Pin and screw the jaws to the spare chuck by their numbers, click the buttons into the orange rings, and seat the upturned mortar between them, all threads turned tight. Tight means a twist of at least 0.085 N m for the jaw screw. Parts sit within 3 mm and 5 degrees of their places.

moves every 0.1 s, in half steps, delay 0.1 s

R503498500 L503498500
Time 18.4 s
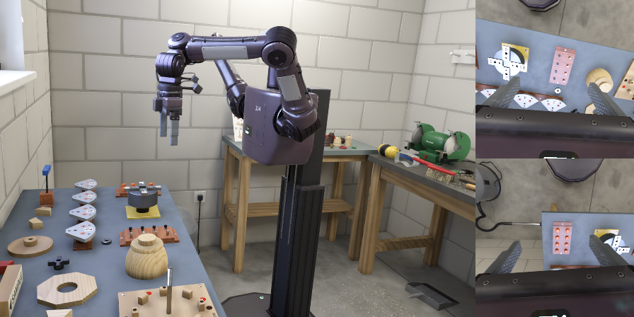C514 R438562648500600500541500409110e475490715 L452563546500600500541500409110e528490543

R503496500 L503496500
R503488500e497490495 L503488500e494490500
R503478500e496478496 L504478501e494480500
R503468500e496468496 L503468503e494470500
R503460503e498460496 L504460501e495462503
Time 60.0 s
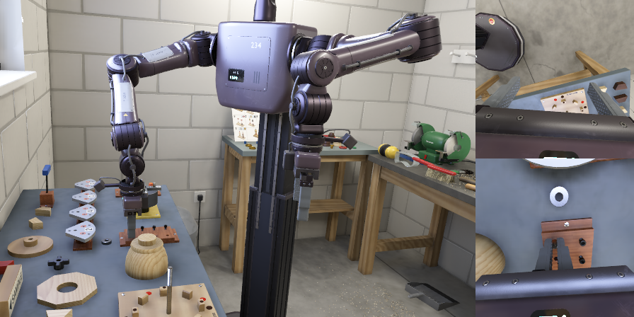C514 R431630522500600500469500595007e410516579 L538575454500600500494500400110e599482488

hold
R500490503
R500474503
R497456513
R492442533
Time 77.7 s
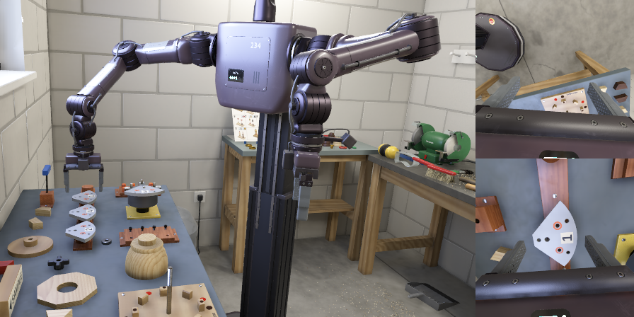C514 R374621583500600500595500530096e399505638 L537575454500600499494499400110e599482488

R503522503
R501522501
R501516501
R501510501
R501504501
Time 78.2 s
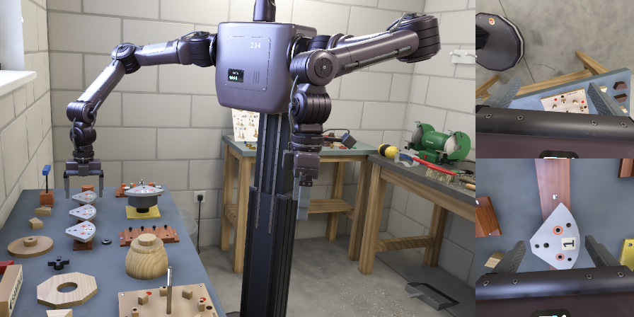C514 R374626584500600500595500531096e398507635 L537575454500600499494499400110e599482488

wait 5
R503498500
hold
hold
hold
R501498501500500500460
R501498501500500500460
R501498501500500500460
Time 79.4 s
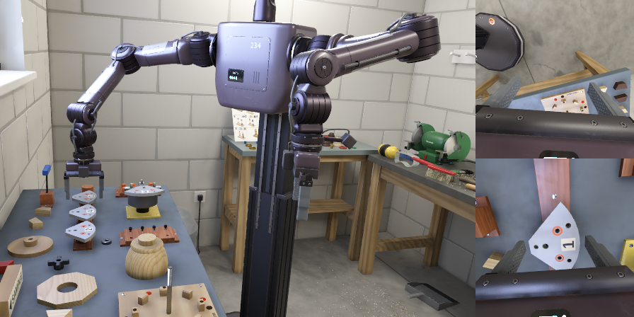C514 R375627583500600500595500531096e398508635 L537575454500600499494499400110e599482488

hold
R501498501500500500460
R501498501500500500490
R501490501500500500490
R501474501500500500490
R504454501500494500500
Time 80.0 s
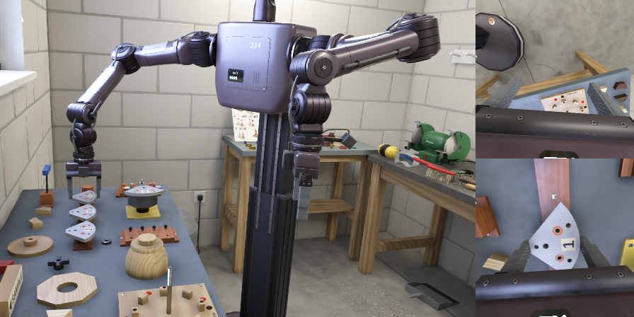C514 R375626583500600500595500531078e398507635 L537575454500600499494499400110e599482488

R510440504500486500500
R526432507500470500500
R546430509500450500500
R564436512500436500500
R577450515500428500500
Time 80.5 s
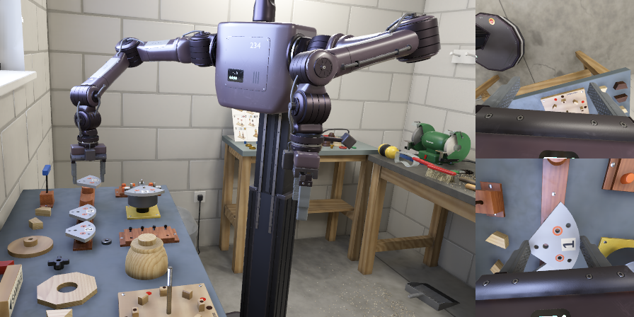C514 R380610584499600500585501552078e400501644 L537575454500600499494499400110e599482488

R586462518501424499500
R589474518501424499500
R590484519500424500500
R592492520500424500500
R588500519501426499500
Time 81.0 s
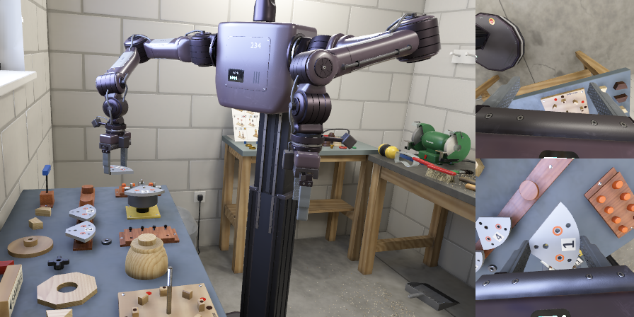C514 R403601589499600500530500595078e405498655 L537575454500600500494500400110e599482488

R577508515501430499500
R559514512499442499500
R536518508499462499500
R519514506500480500500
R507506504500492500500
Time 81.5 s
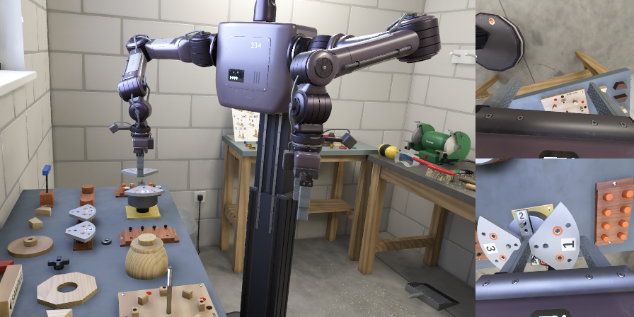C514 R421604592500600500471500596078e406499656 L538575454500600500494500400110e599482488

hold
hold
R501498501
R501502501
R501508501
R501510501
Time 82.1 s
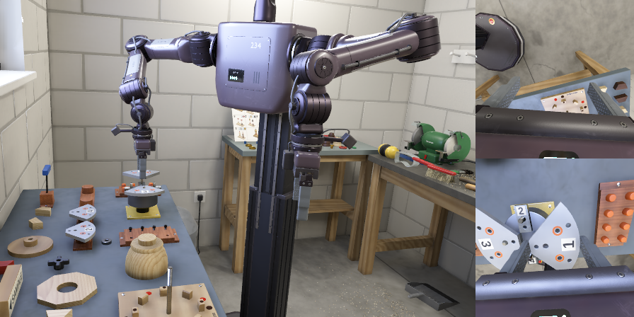C514 R422605593500600500469500595078e405499656 L537575454500600499494499400110e599482488

R501508501
R501504501
R503504503
hold
R501500501
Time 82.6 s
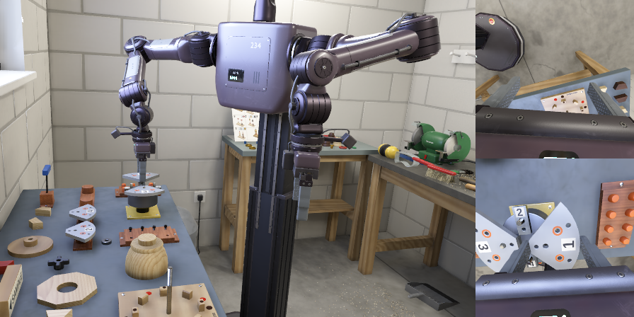C514 R422608592500600500469500595078e405500655 L537575454500600499494500400110e599482488

hold
hold
hold
R500504503
R500512503e494500486
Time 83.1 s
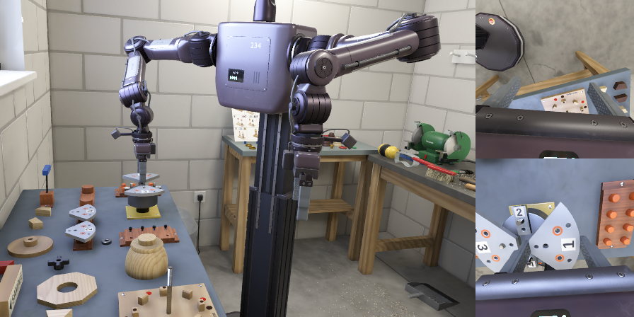C514 R422608592500600500470500595078e405500654 L537575454500600499494500400110e599482488

R501512501
R500508500
R503508503
hold
R501500501
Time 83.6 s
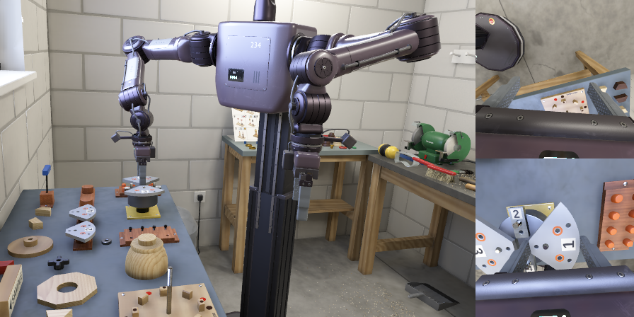C514 R422611592500600500470500595078e404500653 L537575454500600499494500400110e599482488

hold
hold
R501502501500500500518
hold
hold
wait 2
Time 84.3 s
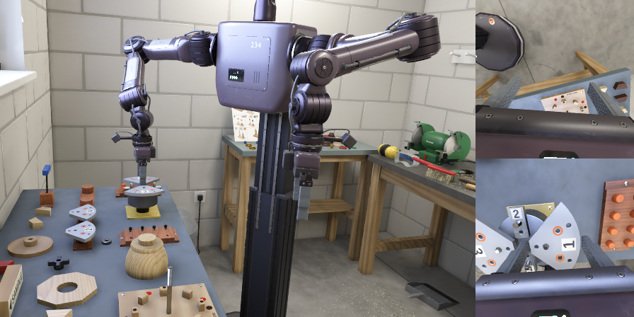C514 R422612592500600500470500595097e404500652 L537575454500600500494500400110e599482488

hold
R500490503
R500472503
R496460496500506500500
R488458484500514500500
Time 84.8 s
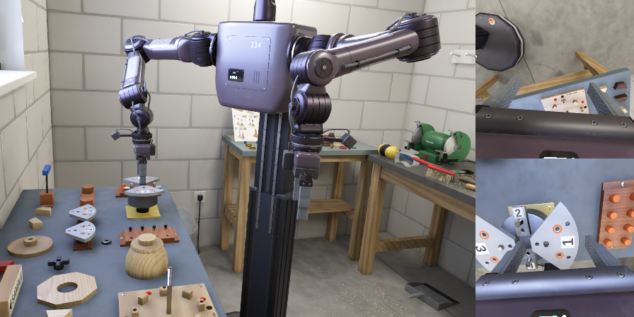C514 R421607592500600500471500596096e405499654 L537575454500600499494499400110e599482488

R470464465500530500500
R448474441500550500500
R436486424500564500500
R432496420500572500500e471508421
R433506422500574500500e474504418
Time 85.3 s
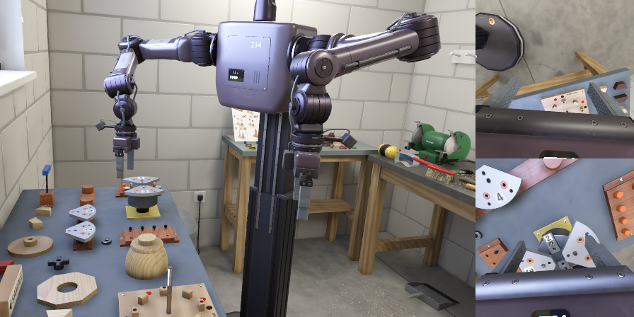C514 R407601575500600500520500598096e399500642 L537575454500600500494500400110e599482488

R435514423500576500500e480512420
R436526427500576500500e485518417
R439536430499576501500e491524414
R444546437499574501500e498534421
R456558450499570501500e504540429
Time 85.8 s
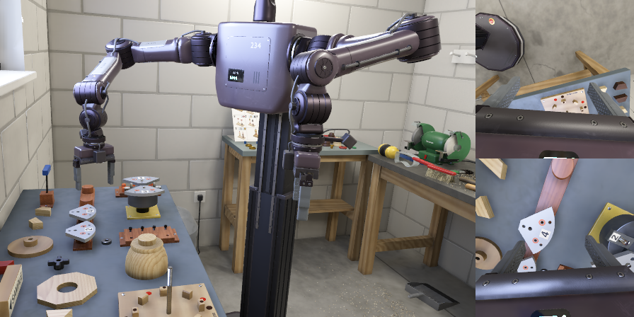C514 R391608556500600500575500566096e396503624 L538575454500600499494499400110e599482488

R471560469499558501500
R488548487499540501500
R497528497499522501500
R500510503500508500500
hold
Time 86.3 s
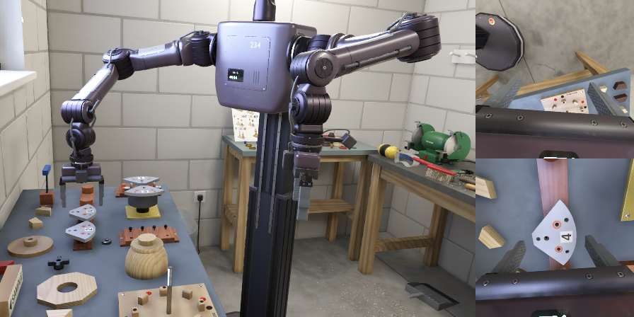C514 R385620550500600500595500531096e398512613 L538575454500600499494499400110e599482488

hold
hold
R500508503
R500518503
R500522503
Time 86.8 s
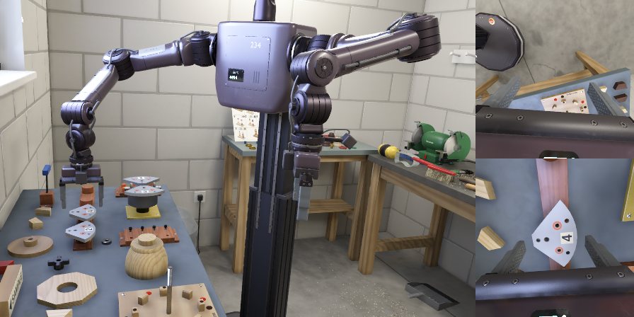C514 R385622550500600500595500531096e398512612 L537575454500600500494500400110e599482488

R501522501
R501516501
R501510501
R500504503
hold
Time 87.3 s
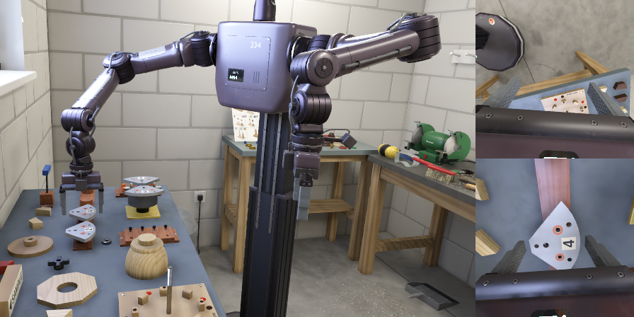C514 R385627550500600500595500531096e399515610 L537575454500600500494500400110e599482488

hold
hold
R501498501499500501460
R501498501500500500460
R500500503500500500460
hold
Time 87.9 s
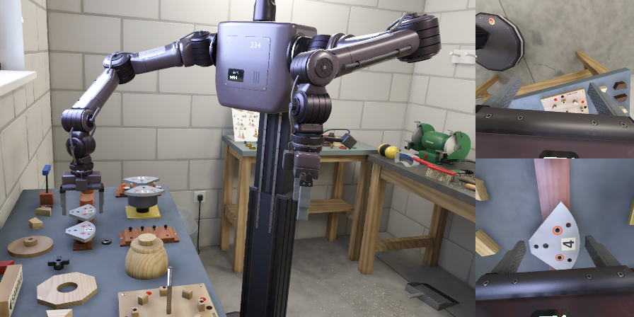C514 R385627550500600500595500531096e399515610 L538575454500600500494500400110e599482488

hold
R503498503500500500460
R503498503500500500490
R501498501500500500490
R500496503500500500490
R500482503
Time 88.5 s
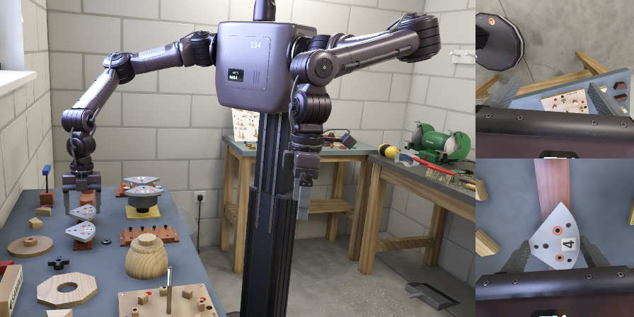C514 R385627550500600500595500531078e399515611 L537575454500600500494500400110e599482488

R501464501
R506446505
R515432510
R531426522
R550428534
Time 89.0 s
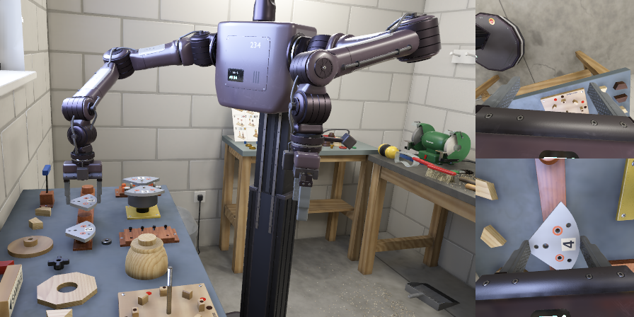C514 R387616551500600500595500531078e397510616 L537575454500600500494500400110e599482488

R566440543e497470546
R575454548
R580468552
R582476555
R584484553
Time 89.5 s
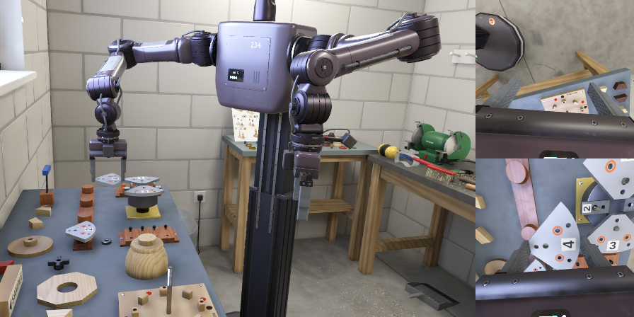C514 R404601562499600500595501531078e397504630 L538575454500600500494500400110e599482488

R585492555
R584500556
R582506555
R577510549
R565516542
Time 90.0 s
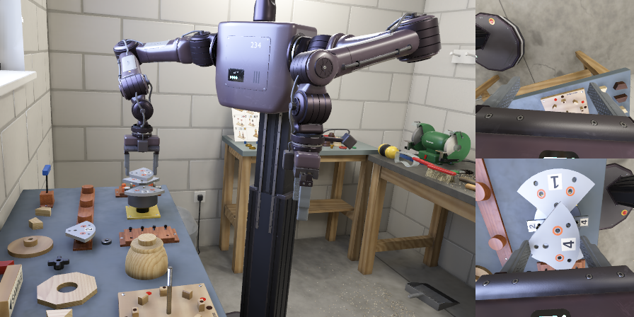C514 R430600578500600500595500531078e399504640 L538575454500600500494500400110e599482488

R544520529
R527520518
R512512508
hold
hold
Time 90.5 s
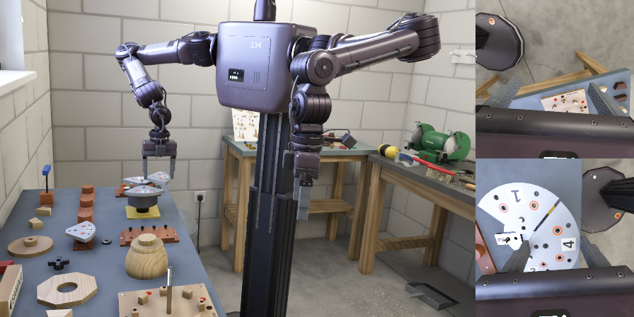C514 R438605584500600500595500531078e400507640 L537575454500600500494500400110e599482488

R500498503
hold
hold
hold
R500500503
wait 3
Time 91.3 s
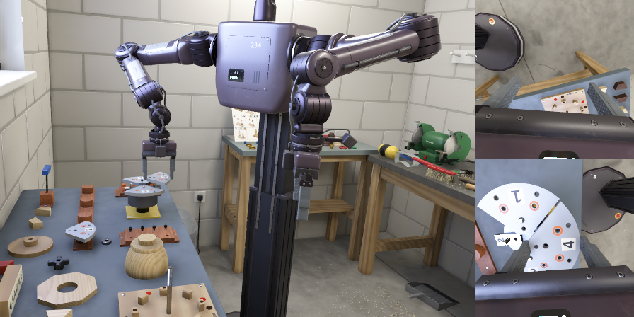C514 R438605584500600500595500531078e400506641 L537575454500600500494500400110e599482488

R502504504
R502510504
R502510504
R501506501e495498493
R501504501e497498492
R501504501e498500493
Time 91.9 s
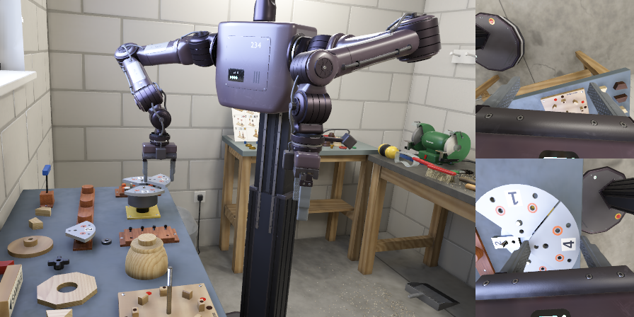C514 R438607584500600500595500531078e400507640 L537575454500600500494500400110e599482488

hold
hold
R500498503
hold
hold
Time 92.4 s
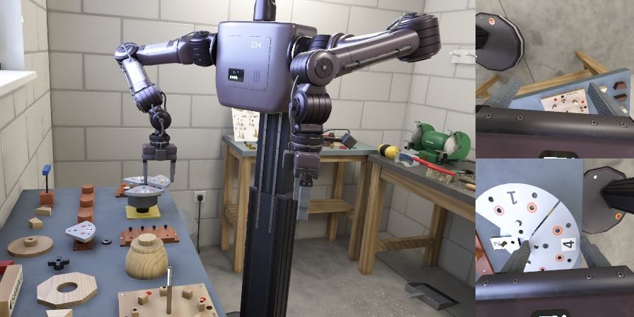C514 R438608584500600500595500531078e400507640 L538575454500600500494500400110e599482488

R501504501
R501512501
R501512501
R500510503
R500508503
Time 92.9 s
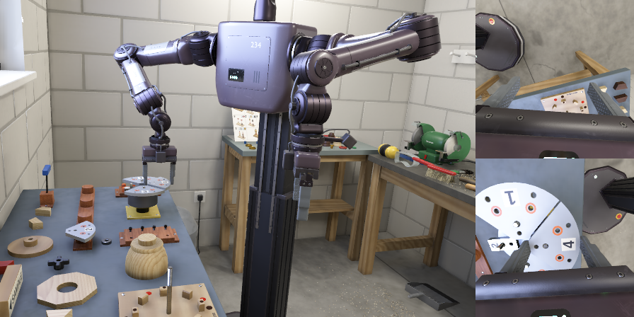C514 R438610584500600500595500531078e400508639 L537575454500600500494500400110e599482488

R500504503
hold
hold
R500502503500500500518
hold
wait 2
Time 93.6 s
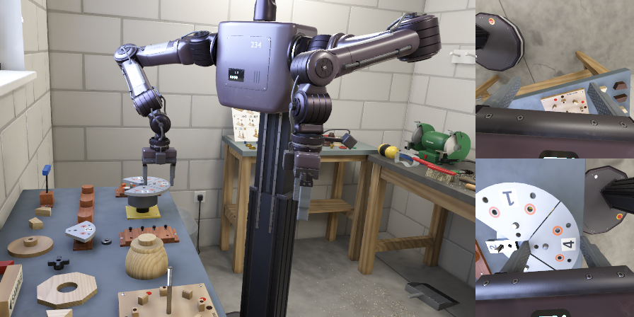C514 R438611584500600500595500531081e400508639 L538575454500600500494500400110e599482488

hold
hold
R501490501
R501474501
R497464495
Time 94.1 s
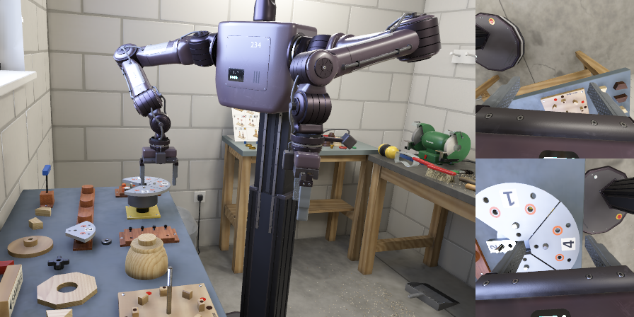C514 R438610584500600500595500531096e400508639 L537575454500600500494500400110e599482488

R491462486
R477468466
R461480441
R452490422
R447498415e488502433
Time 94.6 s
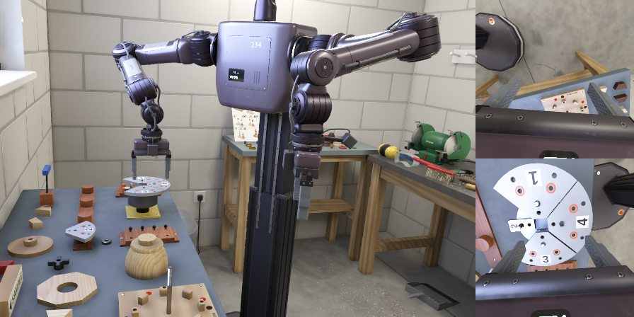C514 R432602574500600500595500531096e398506636 L538575454500600499494499400110e599482488

R447506415
R448510417
R447512418
R447514418
R447518418
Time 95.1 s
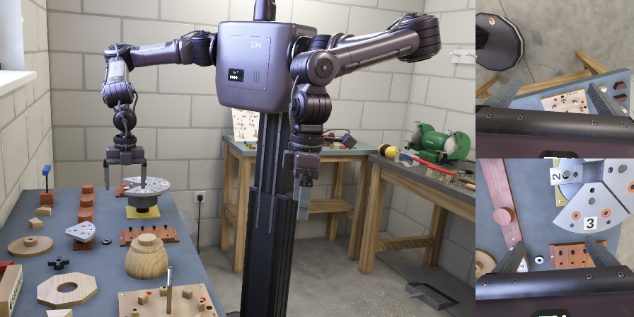C514 R415605548500600500595500531096e397509613 L538575454500600499494499400110e599482488

R447522418e511508421
R449526419e517508418
R449528419e525514415
R453532426e532518416
R458536436
